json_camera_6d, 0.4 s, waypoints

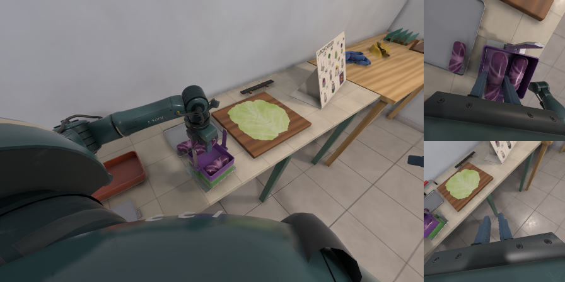R 451 43 370, 5 -6 100, 100 6 -5, 18. L -26 16 623, 9 59 80, 67 56 -49, 33. Base. Head 27 49. Camera 610, 0 -66 -75
{"right": {"position": [0.451, 0.043, 0.370], "rotation": [0.056, -0.996, -0.067, 0.997, 0.060, -0.051], "gripper": 0.018}, "left": {"position": [-0.026, 0.016, 0.623], "rotation": [0.741, -0.577, 0.342, 0.665, 0.565, -0.489], "gripper": 0.033}, "base": [0.000, 0.000, 0.000], "head": [0.464, 0.854]}

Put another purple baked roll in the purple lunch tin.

{"right": {"position": [0.451, 0.043, 0.370], "rotation": [0.056, -0.996, -0.067, 0.997, 0.059, -0.051], "gripper": 0.018}, "left": {"position": [-0.027, 0.034, 0.647], "rotation": [0.750, -0.570, 0.335, 0.654, 0.567, -0.501], "gripper": 0.033}, "base": [0.000, 0.000, 0.000], "head": [0.452, 0.852]}
